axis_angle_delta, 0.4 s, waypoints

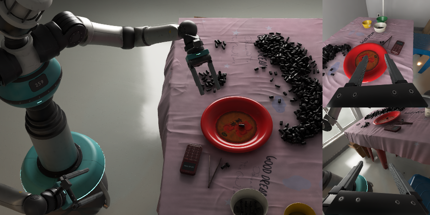R 408 -48 66, -9 87 -48, 92 -11 -38, 80. L 424 467 147, 81 -29 -51, -34 -94 -1, 50. Camera 1311 -388 1510, -53 38 -76, 64 76 -6

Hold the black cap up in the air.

right position: 0.0 0.0 0.0; rotation: 0.42 0.68 0.59 0.1
left position: 7.7 2.9 -0.6; rotation: -0.16 0.65 0.74 23.8
